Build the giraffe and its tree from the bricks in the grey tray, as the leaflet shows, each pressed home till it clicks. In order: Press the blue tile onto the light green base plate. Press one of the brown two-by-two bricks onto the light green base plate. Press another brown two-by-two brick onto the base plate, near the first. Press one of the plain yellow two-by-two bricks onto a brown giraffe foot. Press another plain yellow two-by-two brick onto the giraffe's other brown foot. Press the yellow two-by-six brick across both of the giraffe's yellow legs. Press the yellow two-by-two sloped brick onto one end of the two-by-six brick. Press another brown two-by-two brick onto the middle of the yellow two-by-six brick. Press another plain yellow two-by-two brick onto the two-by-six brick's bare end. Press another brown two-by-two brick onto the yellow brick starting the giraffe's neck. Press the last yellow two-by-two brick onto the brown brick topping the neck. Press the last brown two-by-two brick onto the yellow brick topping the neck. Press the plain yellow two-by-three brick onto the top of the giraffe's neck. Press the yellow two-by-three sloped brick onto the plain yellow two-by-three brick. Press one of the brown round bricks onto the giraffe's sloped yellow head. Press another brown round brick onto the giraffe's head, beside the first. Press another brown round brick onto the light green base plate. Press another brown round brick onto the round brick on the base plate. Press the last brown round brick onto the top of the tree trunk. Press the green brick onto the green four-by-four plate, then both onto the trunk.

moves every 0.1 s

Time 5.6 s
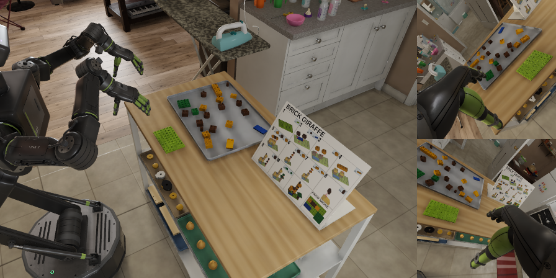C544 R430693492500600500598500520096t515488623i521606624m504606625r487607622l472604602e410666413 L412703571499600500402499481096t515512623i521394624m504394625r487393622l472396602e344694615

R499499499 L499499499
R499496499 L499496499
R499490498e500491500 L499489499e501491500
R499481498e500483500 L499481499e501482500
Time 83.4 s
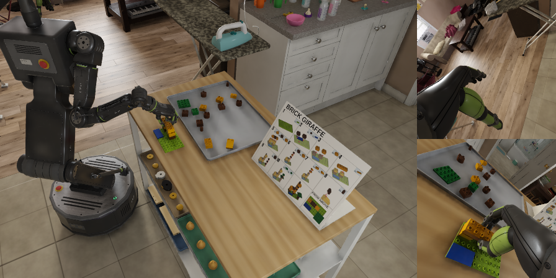C544 R454752545504600502591495542025t516527624i524567626m507568625r490543556l478541551e364734533 L278686700500600500480499402096t515512623i521394624m504394625r487393622l472396602e212678655

R503502499501500503500e509505505
R504502501499501505500e514504503
R503502503497500505500e512504504
R500502503497499501500e505506509
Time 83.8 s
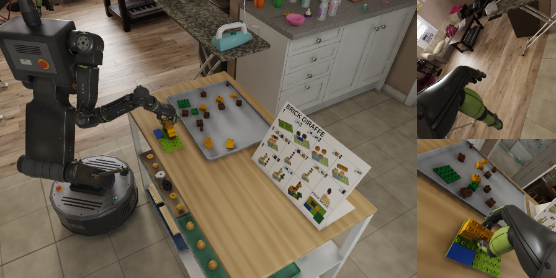C544 R455752545499600501591500542025t516527624i524567625m507567625r490543556l478541551e368736535 L278686700500600500480500402096t515512623i521394624m504394625r487393622l472396602e212678655

R497502501500500496500e494511519
R496502499502502495500e493512522
R499503499501501500500e503507514
R502504500500499503500e509504507
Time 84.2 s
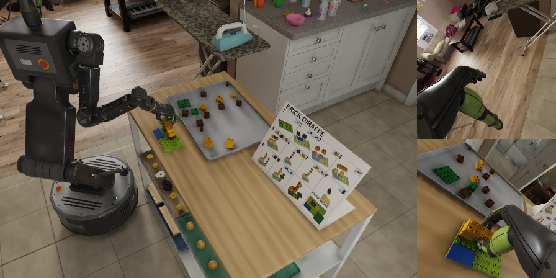C544 R454752545504600502591496541025t516527624i524567626m507568625r490543556l478541551e368740542 L278687700500600500480499402096t515512623i521394624m504394625r487393622l472396602e212678655

R502506500e506504507
R501509500e502506510
R501512500e501506513
R501515500t502531488m499486495e500506514
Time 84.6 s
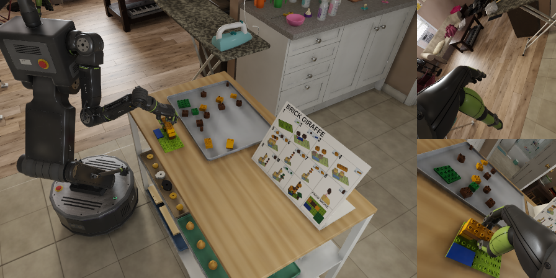C544 R454752545503600502591497542025t516527624i524567625m507567624r490543556l478541551e370742545 L278687700500600500480499402096t515512623i521394624m504394625r487393622l472396602e212678655

R501518500e499506514
R501517500e498505511
Re497502507
hold
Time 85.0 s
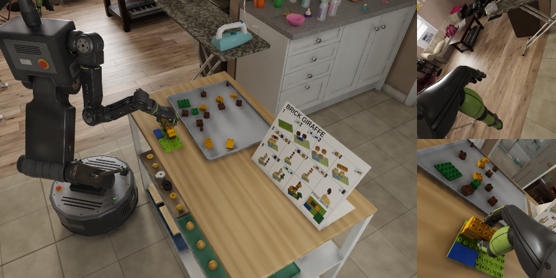C544 R455756545502600502591498542007t516538621i523559624m506561622r490543556l478541551e371744549 L278686700500600500480499402096t515512623i521394624m504394625r487393622l472396602e212678656

Rt502521491i498488496m499490497
Rt499513495i499490497
hold
R500499501i499491497e504502505
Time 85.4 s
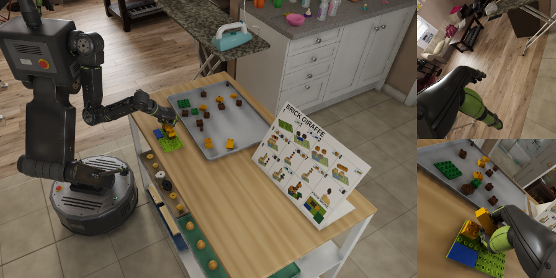C544 R455757545502600501591497542000t518543620i523555622m506553621r490544555l478541551e370744549 L278686700500600500480500402096t515512623i521394624m504394625r487393622l472396602e212678655

R501497501t499512495i498494498m500499499e506504508
R501496501t499509497i499496499m500501500e507503507
R500497500t498505499i499495499m500500501e505502505
Rt498500501i500496500m500501502
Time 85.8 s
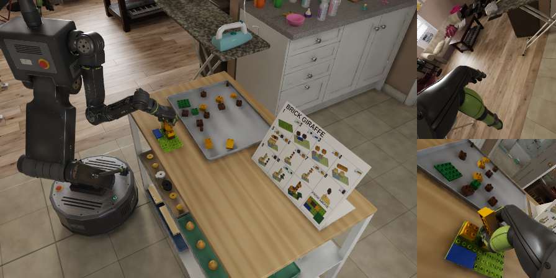C544 R455755545502600502591498542000t516545619i523555623m506554621r490543556l478541551e373745552 L278686700500600500480499402096t515512623i521394624m504394625r487393622l472396602e212678655

Rt498495503i500499501m500503503
Rt498495503i500501501
Rt499496502m500503502
R501497500t500499500m500501500
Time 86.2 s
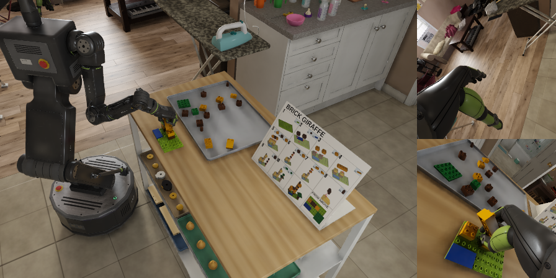C544 R455755545502600502591498542001t514540623i523555624m506556623r490543556l478541551e373745552 L278686700500600500480499402096t515512623i521394624m504394625r487393622l472396602e212678655

R501490500t501503499i500499500m500498499
R501483500t501499499i500503500m500501499r500500501l500500501
R500478501t500487501i501513501m500513501r500500503
R500478501t500480502i501519501m500519502r500497506l501498505
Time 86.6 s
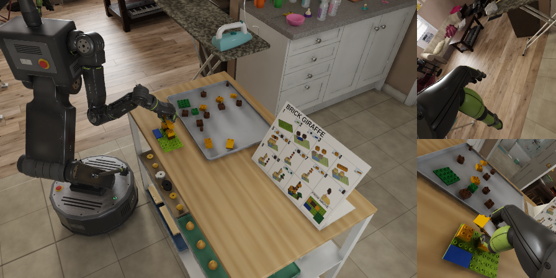C544 R455749545502600501591498542007t515537622i523559624m506560623r490543557l478541551e376744549 L278686700500600500480499402096t515512623i521394624m504394625r487393622l472396602e212678655

R500483500t500482502r500499504l501499503
R500489500t500489501i500509500m501508501r500497504l501498504
Rr500498503l501498503
Rr500498503
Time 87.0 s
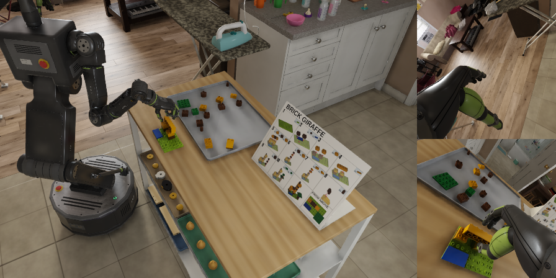C544 R455744545502600501591498542041t515519624i524575625m506575625r490540563l479539556e378743547 L278686700500600500480499402096t515512623i521394624m504394625r487393622l472396602e212678655

Rt500499500r500500502l500500502
Rt500499500
Rr500501501
Rr500501501l500501501
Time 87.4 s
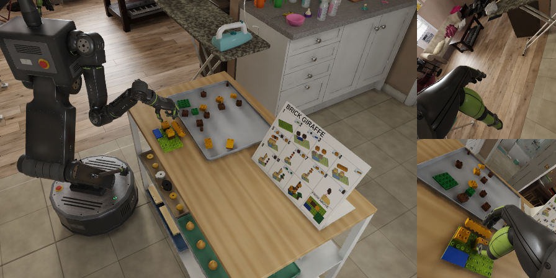C544 R455744545502600501591498542042t515518624i524576625m507575625r490540565l479539558e378743547 L278686700500600500480499402096t515512623i521394624m504394625r487393622l472396602e212678655

hold
hold
hold
hold
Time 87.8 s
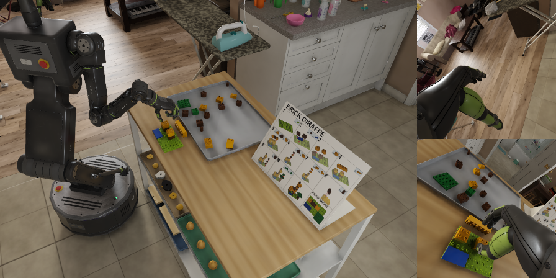C544 R455744545502600501591498542042t515518624i524576625m507575625r490540566l478539559e378743547 L278686700500600500480499402096t515512623i521394624m504394625r487393622l472396602e212678655

hold
Rt500499500i499502500
Rt500493501i498509502m499492497
Rt500482501i495517501m498477480
Rt501475499i495523499m499470461
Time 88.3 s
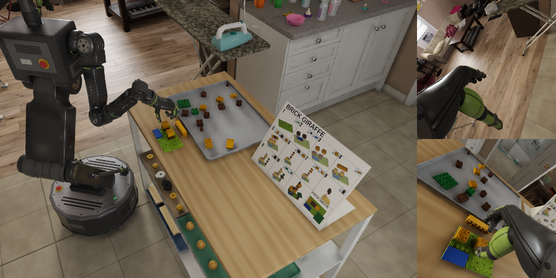C544 R455744545502600501591498542052t515506626i520589627m505558612r490540566l478539559e378743547 L278686700500600500480499402096t515512623i521394624m504394625r487393622l472396602e212678655

Rt501478498i494520497m501479456
Rt501486497m501491474
Rt500494499m501499489
Rm500500496
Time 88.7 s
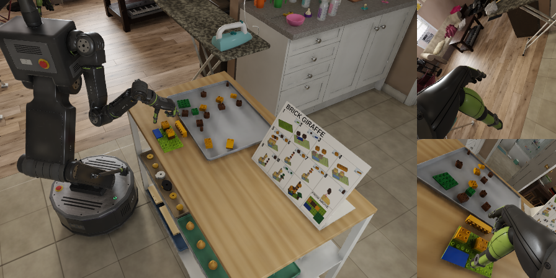C544 R455744545502600501591498542071t516489623i516605624m506543578r490540566l478539559e378743547 L278686700500600500480499402096t515512623i521394624m504394625r487393622l472396602e212678655

hold
hold
R510504503
R518509506499498499500
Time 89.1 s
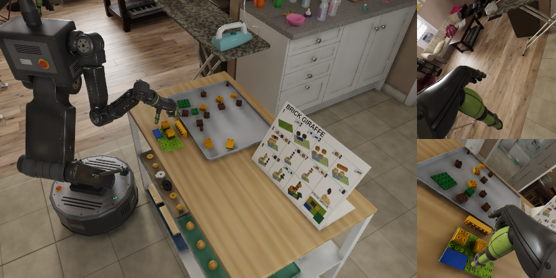C544 R458745546502600501591498542071t515488623i516605624m506544575r490540566l478539559e379743547 L278686700500600500480500402096t515512623i521394624m504394625r487393622l472396602e212678655

R516509507496488497500e509499499
R510506505493478496500e506496491
R506503503491473494500e502493486
R504502502491471492500e500493485
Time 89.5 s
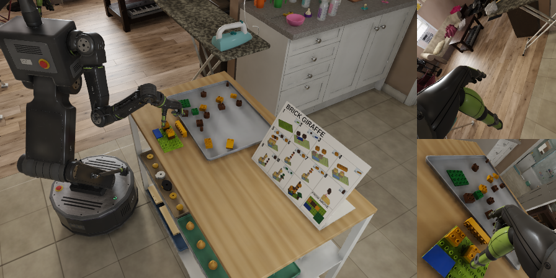C544 R462748547508599493575498566071t515488623i516605624m506544575r490541566l478539559e382741544 L278686700500600500480499402096t515512623i521394624m504394625r487393622l472396602e212678655

R502502502493471492500e499493486
R502502502494471491500
R502502501495471490500
R502503501495471490500
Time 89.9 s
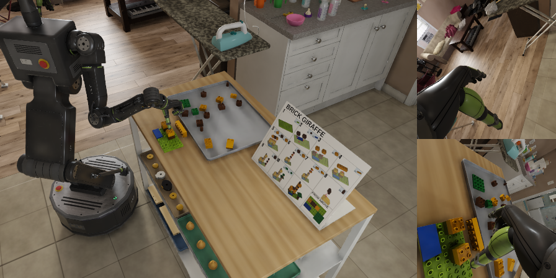C544 R463749548526596491539498592071t515488623i516605624m506544575r490541566l478539559e381738538 L278686700500600500480499402096t515512623i521394624m504394625r487393622l472396602e212678655

R502503500497471490500e503494490
R502503500498471490500
R502503500499471489500
R503503500500471489500
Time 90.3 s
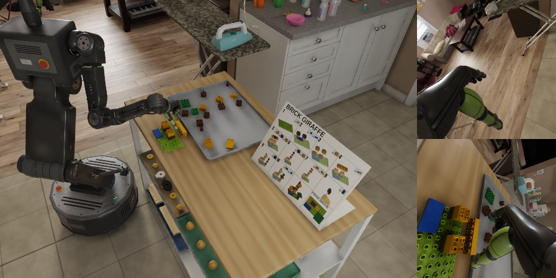C544 R465750549545589505489499599071t515488623i516605624m506544575r490541566l478539559e383735533 L278686700500600500480499402096t515512623i521394624m504394625r487393622l472396602e212678655

R504503499502471489500
R504505499503472490500e510487485
R505509500502480493500e508489488
R505511501501490496500
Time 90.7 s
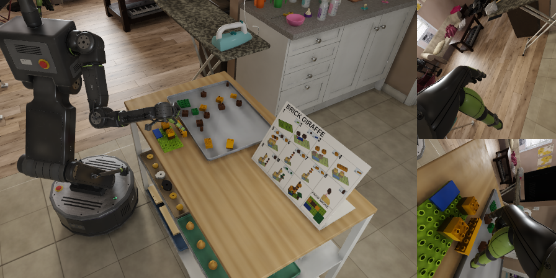C544 R467753549551582525456500590071t515488623i516605624m506544575r490541566l478539559e387730528 L278686700500600500480500402096t515512623i521394624m504394625r487393622l472396602e212678655

R503507502500496498500 L500500501
hold
R500499501500500500500
hold
R500500500
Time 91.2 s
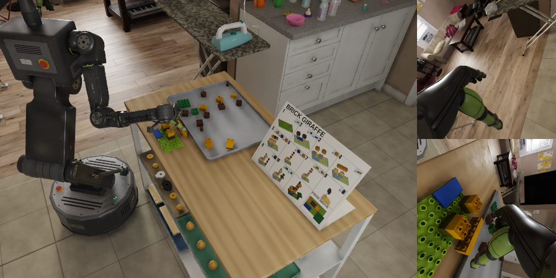C544 R468755549551582526454500589071t515488623i516605624m506544575r490541566l478539559e388730528 L278686700500600500480500402096t515512623i521394624m504394625r487393622l472396602e212678655

R500504499
R500508499
R500510499
R499510500
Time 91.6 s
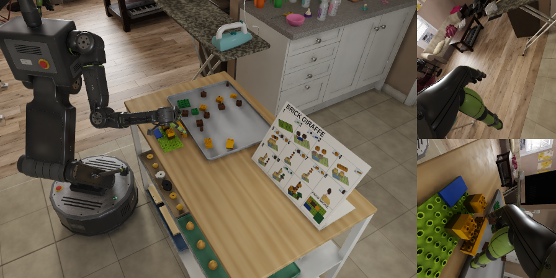C544 R468758549551582526454500589071t515488623i516605624m506544575r490541566l478539559e387731528 L278686700500600500480500402096t515512623i521394624m504394625r487393622l472396602e212678655

R499510501
R500508501
R500506500
R500503500
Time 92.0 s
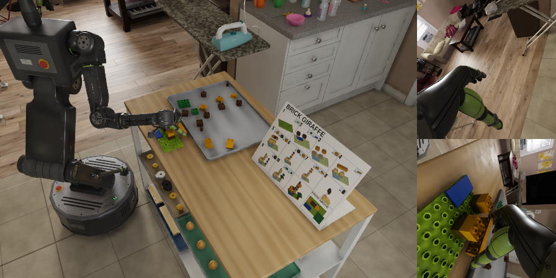C544 R468762549551582526454500589071t515488623i516605624m506544575r490541566l478539559e387731529 L278686700500600500480500402096t515512623i521394624m504394625r487393622l472396602e212678655

R500501500
hold
Rt500508501i500496501
R500499501
Ri500495501
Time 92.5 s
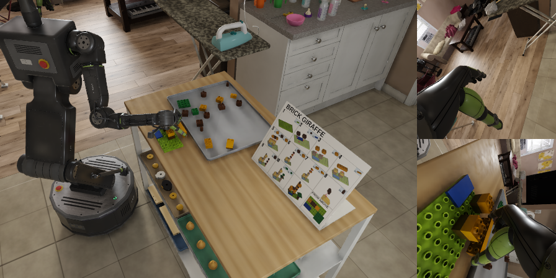C544 R468762549551582526454500589065t515493624i516603624m506544575r490541566l478539559e387731529 L278686700500600500480500402096t515512623i521394624m504394625r487393622l472396602e212678655

Rt499504501i499493502m500500499
Rt500509502i500488503m500500497r500500498l500500498
Rt500511503i500488503r500500497l501500497
Rt500513503i500487503m500500497
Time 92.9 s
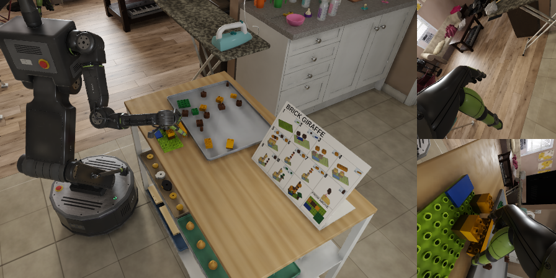C544 R468762549551582526454500589064t515493624i515601625m506544572r490541564l479539557e387731529 L278686700500600500480500402096t515512623i521394624m504394625r487393622l472396602e212678655

Rt500516503i500485503m500500497r500500497l501501498
Rt500517502i500483503m500500497r500500497l501500498
Rm500500497l500500498
Rm500500497r500500497l500500498
hold
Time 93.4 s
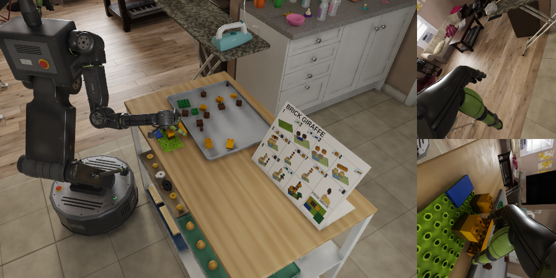C544 R468762549551582526454500589063t515494624i515601625m506544568r491540560l479540554e387731529 L278686700500600500480500402096t515512623i521394624m504394625r487393622l472396602e212678655

Rm500500497r499501497l500501498
R500493501
R500480501m501500497l500501498
R505472499499508503500m500501498r500501498
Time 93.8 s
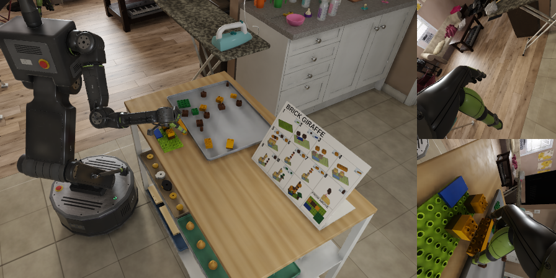C544 R468758549551582526454500589063t515494624i515601625m506544564r490541557l479541552e387731528 L278686700500600500480500402096t515512623i521394624m504394625r487393622l472396602e212678655

R513471497497519509500
R520476495496527513500
R523483494497529513500
R523490493498529514500
